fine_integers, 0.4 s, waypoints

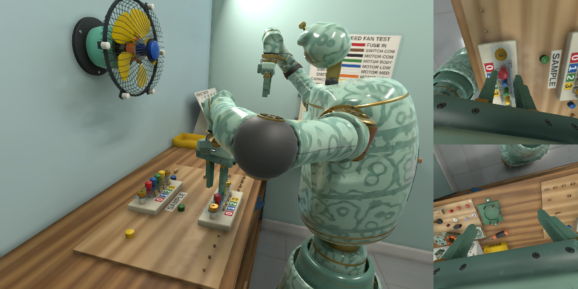R 332 -251 322, 0 0 -100, 0 100 0, 110. L 403 248 111, 1 -1 -100, 94 -35 1, 30. Base. Camera 250 873 426, 23 -93 -30, -96 -26 6
33246,-25068,32199,-27,-31402,-15,11000,40259,24783,11145,25708,17911,49,2985,0,0,0

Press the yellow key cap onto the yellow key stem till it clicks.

33277,-25041,32182,-27,-31403,-13,11000,52153,35004,9320,25713,17923,43,2985,-4,5,2
